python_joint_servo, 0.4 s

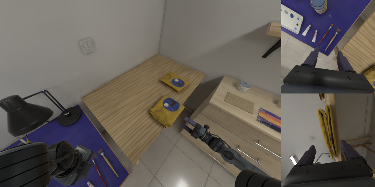R joints -63 34 24 114 3 34 -51, 311 -444 35, 96 27 -4, -4 -1 -100, 84. L joints 127 33 -114 132 -68 21 45, 354 137 190, 0 0 -100, 63 -78 0, 60. Torso joints 328. Base. Head -30 50. Camera 227 -38 678, 56 -32 -77, -50 -87 0
right.servo_j([-1.097, 0.601, 0.413, 1.983, 0.053, 0.593, -0.898])
right.gripper.move(0.084)
left.servo_j([2.215, 0.577, -1.988, 2.299, -1.185, 0.367, 0.787])
left.gripper.move(0.060)
torso.move(0.328)
base.move(0.000, 0.000, 0.000)
head.move(-0.524, 0.871)

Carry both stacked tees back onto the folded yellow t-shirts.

right.servo_j([-1.108, 0.594, 0.419, 1.980, 0.056, 0.604, -0.897])
left.servo_j([2.215, 0.578, -1.989, 2.298, -1.186, 0.367, 0.786])
base.move(0.000, 0.000, 0.010)
